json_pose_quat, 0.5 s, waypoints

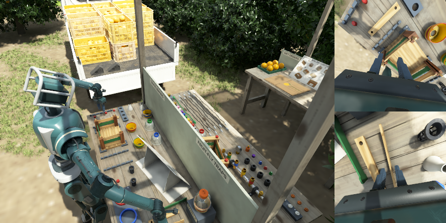R 307 -701 55, 19 -6 -98, -32 -95 0, 26. L 387 328 215, 0 0 -100, 37 -93 0, 40. Base. Camera -19 -1171 1297, 47 64 -61, 81 -59 0
{"right": {"position": [0.307, -0.701, 0.055], "rotation": [0.015, 0.982, -0.161, 0.099], "gripper": 0.026}, "left": {"position": [0.387, 0.328, 0.215], "rotation": [0.001, -0.982, -0.189, -0.003], "gripper": 0.040}, "base": [0.000, 0.000, 0.000]}

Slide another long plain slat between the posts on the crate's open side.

{"right": {"position": [0.313, -0.704, 0.027], "rotation": [0.016, 0.982, -0.161, 0.099]}}
